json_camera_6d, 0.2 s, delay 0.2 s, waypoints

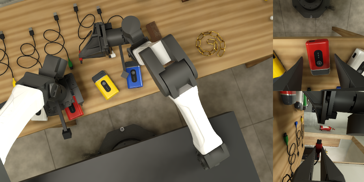R -177 -115 807, -98 19 -3, 1 -14 -99, 13. L -228 60 847, 1 13 99, -92 40 -5, 73. Camera 1670, -1 -12 -99
{"right": {"position": [-0.177, -0.115, 0.807], "rotation": [0.188, 0.973, -0.132, 0.007, -0.136, -0.991], "gripper": 0.013}, "left": {"position": [-0.228, 0.060, 0.847], "rotation": [0.399, 0.908, -0.125, -0.917, 0.396, -0.047], "gripper": 0.073}}

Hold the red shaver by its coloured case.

{"right": {"position": [-0.177, -0.115, 0.807], "rotation": [0.199, 0.972, -0.127, 0.012, -0.132, -0.991], "gripper": 0.003}, "left": {"position": [-0.227, 0.065, 0.869], "rotation": [0.396, 0.911, -0.114, -0.918, 0.394, -0.040], "gripper": 0.073}}
